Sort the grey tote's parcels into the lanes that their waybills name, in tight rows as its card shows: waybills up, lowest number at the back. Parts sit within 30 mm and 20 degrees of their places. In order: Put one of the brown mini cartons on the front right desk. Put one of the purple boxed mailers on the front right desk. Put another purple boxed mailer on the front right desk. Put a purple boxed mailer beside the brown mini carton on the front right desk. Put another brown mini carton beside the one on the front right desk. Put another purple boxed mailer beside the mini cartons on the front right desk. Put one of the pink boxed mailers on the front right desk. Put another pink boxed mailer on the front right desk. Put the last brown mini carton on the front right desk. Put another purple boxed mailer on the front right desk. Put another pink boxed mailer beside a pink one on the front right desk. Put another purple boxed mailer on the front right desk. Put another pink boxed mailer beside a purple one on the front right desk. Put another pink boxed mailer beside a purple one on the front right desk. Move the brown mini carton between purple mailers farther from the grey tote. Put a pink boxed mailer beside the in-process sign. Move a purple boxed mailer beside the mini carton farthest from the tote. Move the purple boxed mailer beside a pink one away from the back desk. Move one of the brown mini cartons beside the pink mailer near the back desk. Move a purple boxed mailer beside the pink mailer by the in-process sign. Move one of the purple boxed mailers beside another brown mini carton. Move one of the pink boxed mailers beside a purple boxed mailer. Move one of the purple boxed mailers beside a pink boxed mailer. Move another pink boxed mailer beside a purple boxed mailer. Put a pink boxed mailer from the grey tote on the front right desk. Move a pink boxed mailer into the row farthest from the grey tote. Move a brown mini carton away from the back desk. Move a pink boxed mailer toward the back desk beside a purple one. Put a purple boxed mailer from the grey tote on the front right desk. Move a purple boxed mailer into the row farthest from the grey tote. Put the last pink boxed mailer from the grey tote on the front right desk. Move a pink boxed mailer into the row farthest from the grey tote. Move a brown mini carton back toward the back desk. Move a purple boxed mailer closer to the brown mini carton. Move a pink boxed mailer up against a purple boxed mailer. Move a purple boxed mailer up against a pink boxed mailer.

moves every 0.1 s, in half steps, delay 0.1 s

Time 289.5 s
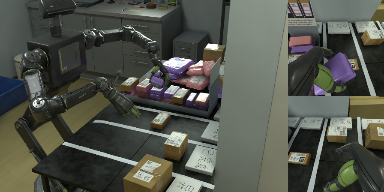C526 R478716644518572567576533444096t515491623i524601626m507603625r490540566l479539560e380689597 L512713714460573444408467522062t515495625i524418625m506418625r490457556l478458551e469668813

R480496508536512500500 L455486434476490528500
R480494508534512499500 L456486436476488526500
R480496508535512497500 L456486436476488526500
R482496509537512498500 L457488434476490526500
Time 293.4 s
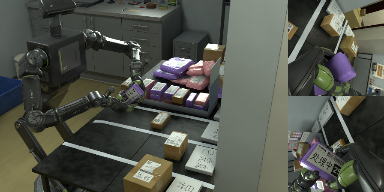C526 R477714670540503592563571470074t515504625i523602626m507584625r490540566l479539559e371709607 L483705667456500410436430531062t516494624i524417625m506418625r490457556l478458551e477688794

Rt502536495i499484503m499485496l501500497
Rt502532496m499482496r500500497l501500497
Rt503532495i499491501m499478495r500500497
Ri500495500m500477495r500500497l501500498
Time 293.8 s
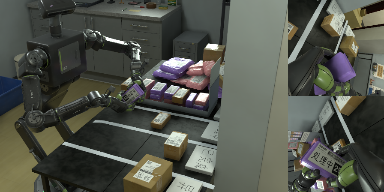C526 R476713670540503592564571470063t514509625i523588628m506586625r490540562l479539556e371709607 L483705667456500410436430531062t515494624i524417625m506417625r490457556l478458551e477688794

Rr500500497l500500498 L497496501t501482499i499510499m500509498
Rl500500498 L499496504t499500500i500501500m500501500
Rt502533494i500497500r500501497l500500498 L498498506t500502500i500498500m500498500
L499498504t500504500i500496500m500497500
